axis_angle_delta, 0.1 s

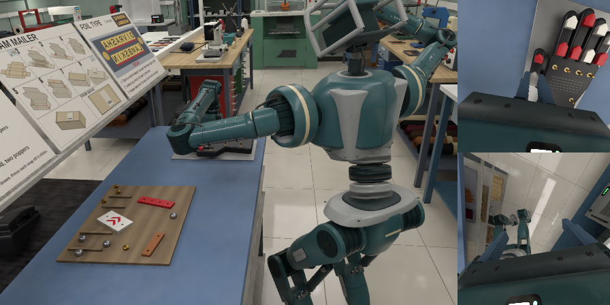R 312 -310 321, 0 0 -100, 0 -100 0, 110. L 444 308 74, 5 10 -99, 83 -56 -2, 16. Base. Camera -787 800 646, 82 -38 -43, -44 -90 -5

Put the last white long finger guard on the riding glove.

right position: 0.0 0.0 0.0
left position: 0.1 -0.4 -0.5; rotation: -0.88 -0.09 -0.46 0.1; gripper: 0.8
base: 0.0 0.0 0.0
